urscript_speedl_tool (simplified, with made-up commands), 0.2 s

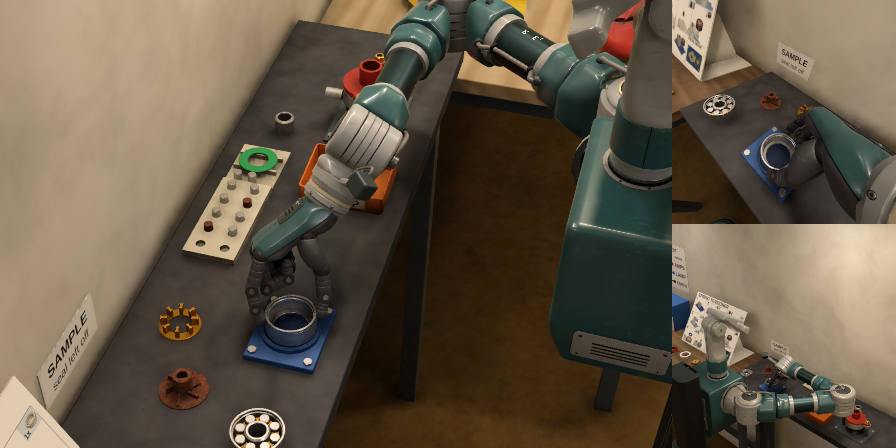R -51 982 932, 7 90 -43, -99 0 -14, 39, tips 16 9 125, 15 81 125, 6 45 63, -10 43 55, -22 42 50. Camera 1025, 0 67 74, 100 -1 0

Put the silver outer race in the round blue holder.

speedl(in_tool([-0.009, 0.002, 0.020, 0.00, 0.00, 0.00]), a=5)
rq_move(193)
set_thumb([0.000, 0.000, 0.000])
set_index([0.000, 0.000, 0.000])
set_middle([0.000, 0.000, 0.000])
set_ring([0.000, 0.000, 0.000])
set_little([0.000, 0.000, 0.000])
